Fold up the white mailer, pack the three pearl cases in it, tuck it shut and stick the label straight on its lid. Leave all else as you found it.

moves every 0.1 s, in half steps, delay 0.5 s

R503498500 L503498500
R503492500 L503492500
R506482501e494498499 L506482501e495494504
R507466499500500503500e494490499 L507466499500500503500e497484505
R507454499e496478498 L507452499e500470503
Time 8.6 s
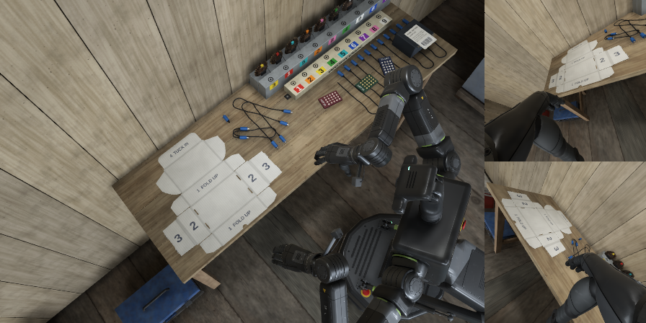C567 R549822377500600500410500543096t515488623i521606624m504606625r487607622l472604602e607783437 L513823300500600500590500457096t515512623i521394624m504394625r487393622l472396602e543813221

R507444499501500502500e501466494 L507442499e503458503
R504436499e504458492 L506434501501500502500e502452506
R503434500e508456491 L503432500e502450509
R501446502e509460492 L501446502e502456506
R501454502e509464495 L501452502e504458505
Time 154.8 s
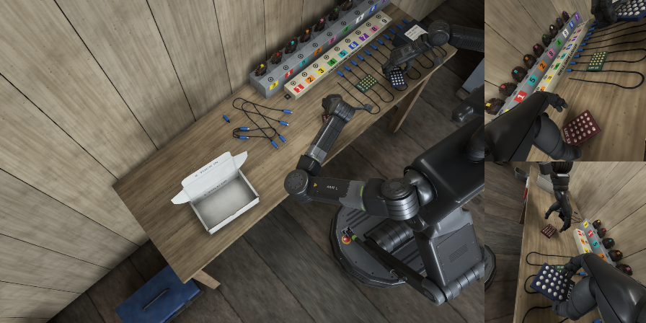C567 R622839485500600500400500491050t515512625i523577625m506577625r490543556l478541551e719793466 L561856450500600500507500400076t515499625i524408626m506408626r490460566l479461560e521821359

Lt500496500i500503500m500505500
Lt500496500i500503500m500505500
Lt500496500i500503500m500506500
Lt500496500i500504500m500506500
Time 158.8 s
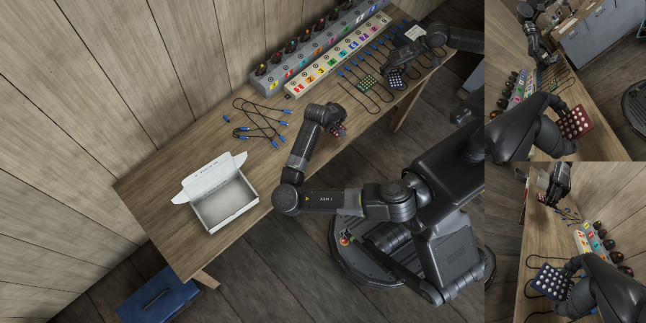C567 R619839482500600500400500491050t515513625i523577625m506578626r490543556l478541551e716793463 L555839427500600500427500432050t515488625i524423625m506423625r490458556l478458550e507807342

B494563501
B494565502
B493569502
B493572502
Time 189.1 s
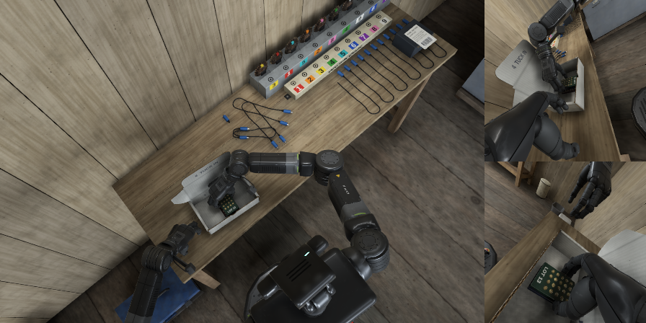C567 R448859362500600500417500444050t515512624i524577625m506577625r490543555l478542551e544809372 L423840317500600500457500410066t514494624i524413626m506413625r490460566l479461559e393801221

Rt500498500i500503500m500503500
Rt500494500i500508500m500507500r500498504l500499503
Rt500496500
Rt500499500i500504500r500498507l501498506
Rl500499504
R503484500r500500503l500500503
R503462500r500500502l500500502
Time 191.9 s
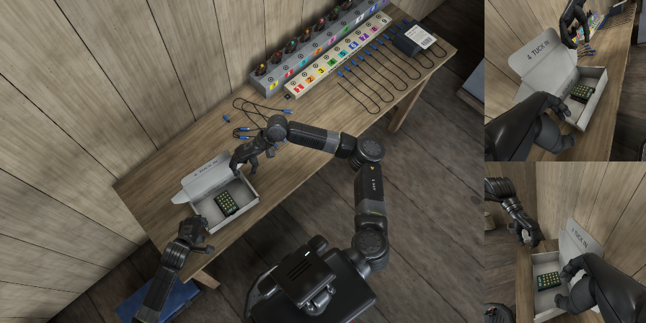C567 R472822375489587452401494510030t515523624i524569626m506569625r490541566l479539560e573798377 L434840327517598506503505400031t515477624i524432626m506431625r490460566l479461559e394807228

R483476539450554527500 L534512526500458484500
R447486540454554532500 L526532520502468486500
R425494537458550534500 L516546513501478492500
R438498522473534524500 L505540503
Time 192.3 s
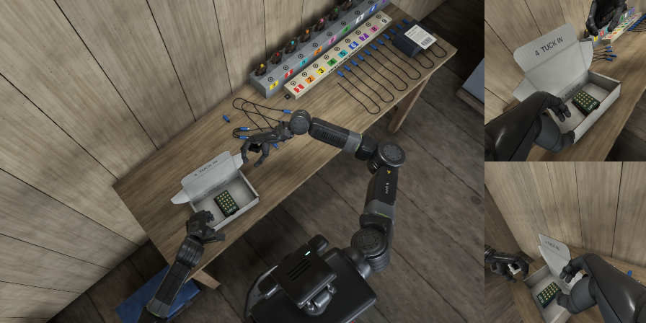C567 R479814383459563434412494548025t515527624i523567625m506568625r490540566l479539559e588799373 L441841333525596513532504405026t515473624i524433625m506433625r490460566l479461559e397814235

R468498508
hold
hold
R500498497
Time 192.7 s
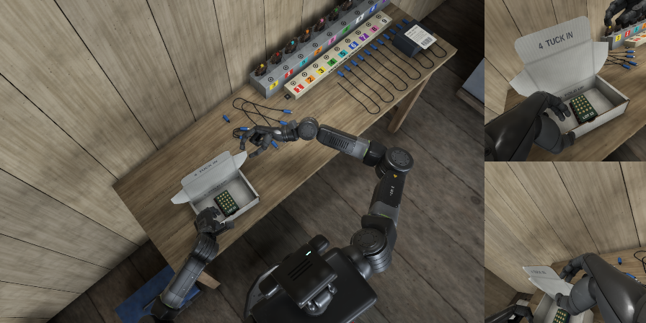C567 R473809391428532439435500576027t515525624i523568626m506569625r490540566l478539560e595803370 L447845338530593520554500416028t515475624i523432625m506432625r490460567l479461559e402823244

hold
hold
R495498497
hold
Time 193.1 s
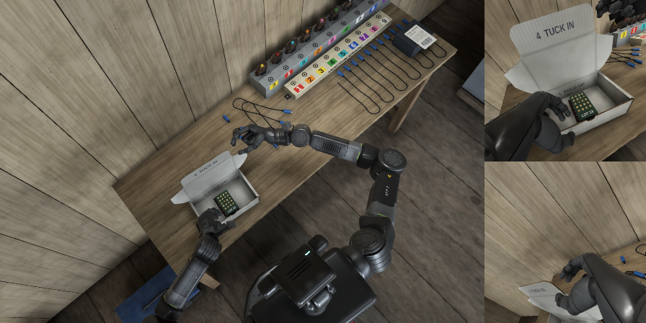C567 R467809394419521445444502583028t515525624i523568626m506569625r490540566l478539560e591806370 L447848338530593521556500417028t515475624i523432625m506432625r490460567l479461559e404826244

hold
hold
R467498481499500498500t500502500i500497500m500499500e476482514 L496524495502500499500t500499500m500501500
R436496462496500498500t500505500i500494500m500495500 L495546494t500496500i500504500m500504500
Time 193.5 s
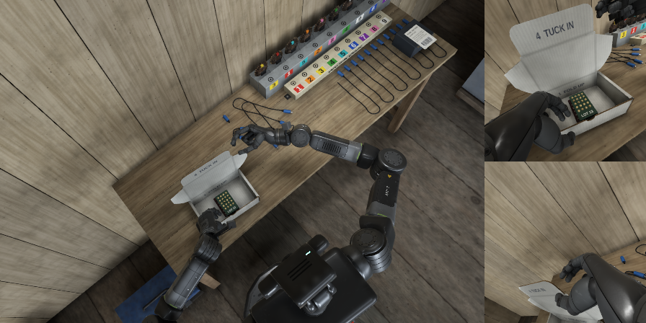C567 R467809394419521445444502583028t515525624i523568626m506569625r490540566l478539560e591806370 L447848338530593521556500417028t515475624i523432625m506432625r490460567l479461559e404826244

R427496454t500505500i500494500 L495552494
R446498464t500505500i500494500m500495500 L497534497t500496500i500504500m500504500
R474498480t500504500i500494500m500495500 L500516497t500496500i500504500m500504500
Rt500504500i500494500m500495500 Li500504500m500504500
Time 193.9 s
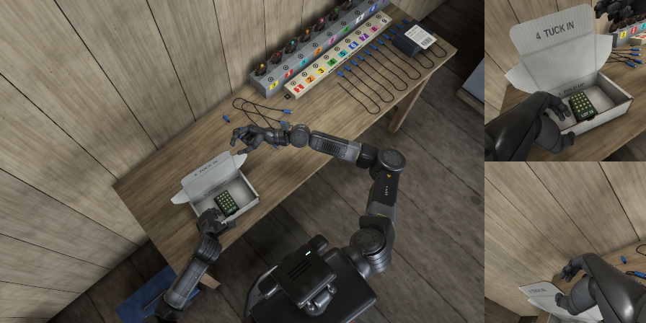C567 R466809394419521445444502583027t515525624i523568626m506569625r490540566l478539560e591806370 L447848338530593521556500417028t515475624i523432625m506432625r490460567l479461559e404826244

Rt500504500i500493499m500495500 Lt500497500i500504500m500504500
Rt500504500i500493499m500495500 Lt500497500i500504500m500504500
Rt500504500m500495500 Lt500497500i500504500m500504500
Rt500504500i500497500m500495500 Lt500496500i500504500m500504500r500500499
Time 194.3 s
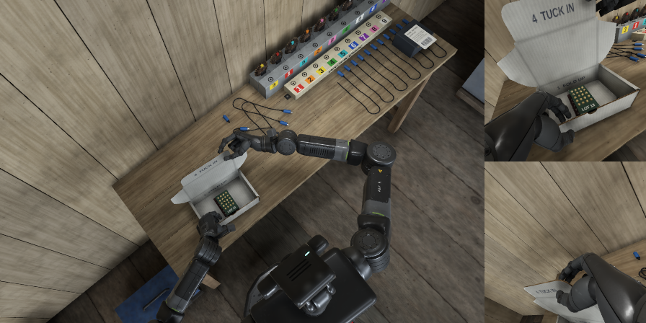C567 R454809387420520444444504582015t515531624i523560626m506563625r490540566l478539560e583801374 L446857338531593521556500417019t515470624i523436625m506437625r490460567l479461559e406828240

Rt499500500i500501500m500495500 L502506499500500497500t500496500i500504500m500504500
R500498497504500502500t501508497i499496498m500497498 L502508499t500496500i500505500m500504500e499498498
R501498492520500512500t503524490i497488495m499491494r500500497l501500498 L503510497t500496500i500505500m500504500e499498498
R504500486537500524500t505536481i495482491m498486490 Lt500499500i500502500m501500500
